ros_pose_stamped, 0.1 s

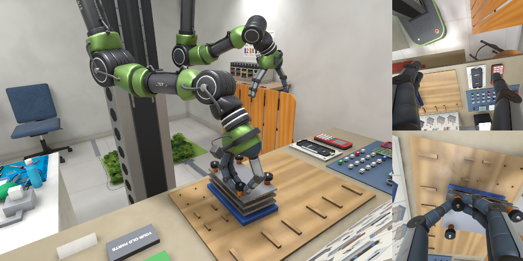R 574 -111 105, 0 0 -100, -100 -4 0, 15, tips 0 -18 144, 12 15 145, -12 15 145. L 372 320 221, 0 0 -100, 44 90 0, 126, tips 0 75 145, 12 -74 147, -12 -74 147. Base. Camera 857 -473 429, -71 60 -37, 66 75 -7
right_pose: {position: {x: 0.5741, y: -0.1114, z: 0.1049}, orientation: {x: 0.722, y: -0.692, z: 0.001, w: 0.000}}
right_gripper: {position: 0.0154}
right_thumb: {thumb_x: 0.0000, thumb_y: -0.0176, thumb_z: 0.1442}
right_index: {index_x: 0.0115, index_y: 0.0146, index_z: 0.1448}
right_middle: {middle_x: -0.0115, middle_y: 0.0150, middle_z: 0.1452}
left_pose: {position: {x: 0.3718, y: 0.3202, z: 0.2212}, orientation: {x: -0.228, y: -0.974, z: -0.002, w: 0.002}}
left_gripper: {position: 0.1261}
left_thumb: {thumb_x: 0.0000, thumb_y: 0.0752, thumb_z: 0.1454}
left_index: {index_x: 0.0115, index_y: -0.0741, index_z: 0.1465}
left_middle: {middle_x: -0.0115, middle_y: -0.0741, middle_z: 0.1465}
base: {forward: 0.0000, left: 0.0000, turn_left: 0.000}

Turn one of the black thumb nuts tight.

right_pose: {position: {x: 0.5723, y: -0.1116, z: 0.1051}, orientation: {x: 0.645, y: -0.764, z: 0.001, w: 0.001}}
right_gripper: {position: 0.0004}
right_thumb: {thumb_x: 0.0000, thumb_y: 0.0074, thumb_z: 0.1312}
right_index: {index_x: 0.0115, index_y: -0.0024, index_z: 0.1378}
right_middle: {middle_x: -0.0115, middle_y: -0.0040, middle_z: 0.1372}
left_pose: {position: {x: 0.3710, y: 0.3201, z: 0.2216}, orientation: {x: -0.228, y: -0.974, z: -0.002, w: 0.001}}
base: {forward: -0.0001, left: -0.0001, turn_left: 0.000}
